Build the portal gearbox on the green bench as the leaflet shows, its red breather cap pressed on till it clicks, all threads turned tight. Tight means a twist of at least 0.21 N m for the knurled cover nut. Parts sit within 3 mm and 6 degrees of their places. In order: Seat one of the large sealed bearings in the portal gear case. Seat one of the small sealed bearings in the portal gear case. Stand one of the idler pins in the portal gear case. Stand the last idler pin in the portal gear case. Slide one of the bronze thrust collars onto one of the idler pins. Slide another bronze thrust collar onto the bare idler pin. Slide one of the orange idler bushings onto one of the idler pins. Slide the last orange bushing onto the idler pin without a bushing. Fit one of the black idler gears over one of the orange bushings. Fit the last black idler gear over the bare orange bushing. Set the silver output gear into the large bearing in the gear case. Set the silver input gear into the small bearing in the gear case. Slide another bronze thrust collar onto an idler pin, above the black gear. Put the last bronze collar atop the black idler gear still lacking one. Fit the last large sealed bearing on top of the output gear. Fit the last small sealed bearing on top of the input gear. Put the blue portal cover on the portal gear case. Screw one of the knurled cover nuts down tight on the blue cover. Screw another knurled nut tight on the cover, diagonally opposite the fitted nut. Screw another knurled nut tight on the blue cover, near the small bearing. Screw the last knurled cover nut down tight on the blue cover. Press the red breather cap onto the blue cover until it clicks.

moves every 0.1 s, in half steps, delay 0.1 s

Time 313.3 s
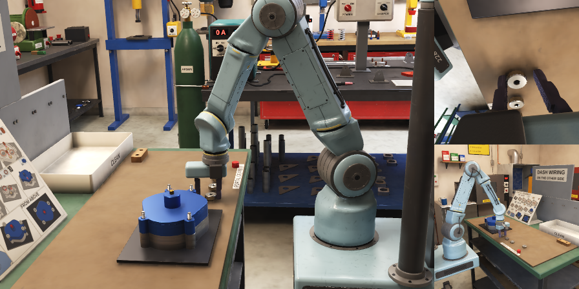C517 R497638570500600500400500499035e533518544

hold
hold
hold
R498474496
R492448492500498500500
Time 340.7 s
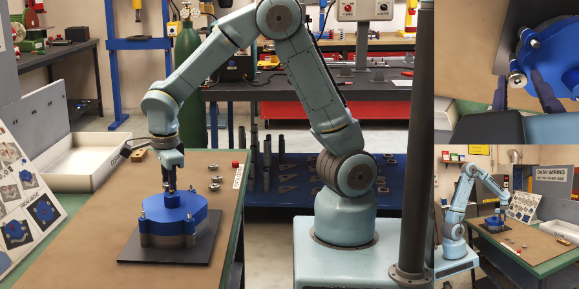C517 R467619547500600500558500419037e532519538

R487500487502386500500
R491500484500386500500
R495500484500388500500
R499500484500388500500
R503500482502388500500
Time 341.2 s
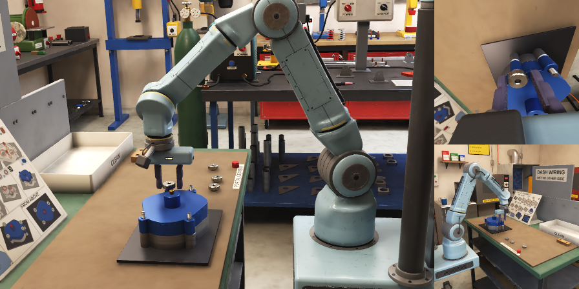C517 R465619542500600500599500514037e531519543

R505500486502390500500
R509500486500388500500
R512500489500390500500
R516500491502390500500
R516500493502390500500
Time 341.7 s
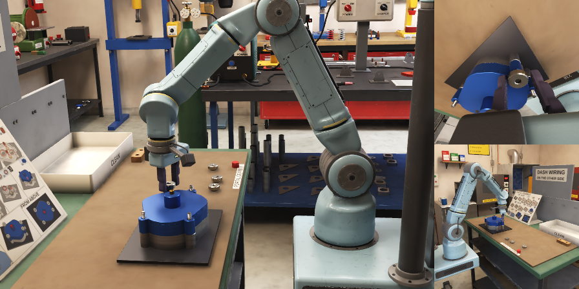C517 R468619539500600500536500593037e532519547

R516500497500394500500
R516500501500392500500
R516500505502392500500
R514500507502394500500
R512500509500396500500
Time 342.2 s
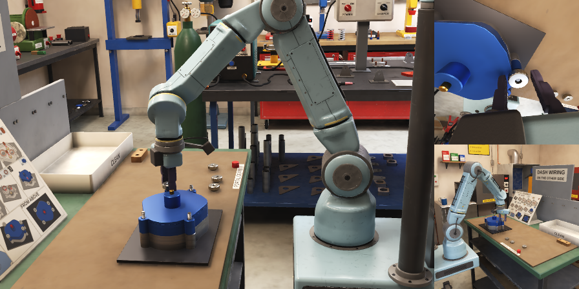C517 R472619539500600500440500580037e535518553

R511500512500398500500
R509500514500398500500e503500530
R505500516500398500500e502502532
R501500518500398500500e501504528
R499502514502398500500e499506528
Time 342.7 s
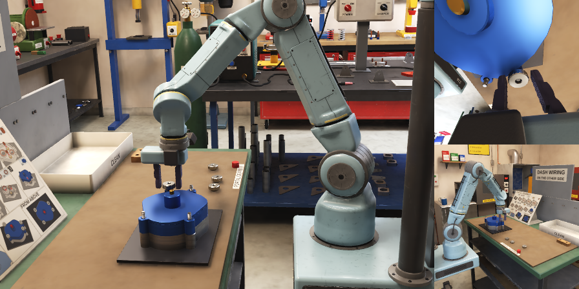C517 R474619543500600500400500495037e536518560

R497500514502396500500
R493500514500396500500
R491500512500394500500
R486500509500390500500
R486500505500408500500
